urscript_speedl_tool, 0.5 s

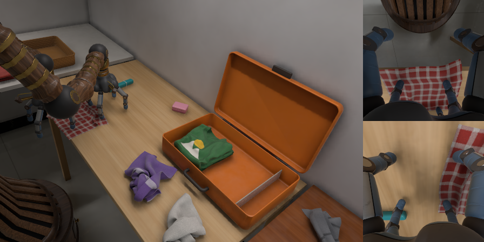R -300 828 1166, 7 100 5, -99 6 13, 160, tips 0 -88 179, 92 0 178, 0 92 178, -87 0 179. L -523 827 1001, -6 100 -5, -99 -5 12, 173, tips 0 96 179, 95 0 179, -2 -97 179, -96 -2 179. Base. Camera 850, 5 61 79, 100 -8 0

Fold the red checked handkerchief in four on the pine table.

speedl(in_tool([-0.003, -0.008, 0.001, 0.00, 0.00, 0.00]), a=5) # right
rq_move(33) # right
set_thumb([0.000, -0.008, 0.000]) # right
set_index([0.006, -0.001, 0.002]) # right
set_middle([-0.001, 0.008, 0.001]) # right
set_ring([-0.008, 0.000, 0.000]) # right
speedl(in_tool([0.008, 0.002, 0.001, 0.00, 0.00, 0.00]), a=5) # left
rq_move(11) # left
set_thumb([0.000, 0.006, 0.000]) # left
set_index([0.007, 0.000, 0.000]) # left
set_middle([0.000, -0.006, -0.001]) # left
set_ring([-0.011, 0.002, 0.000]) # left
set_base([0.000, 0.000, 0.000])
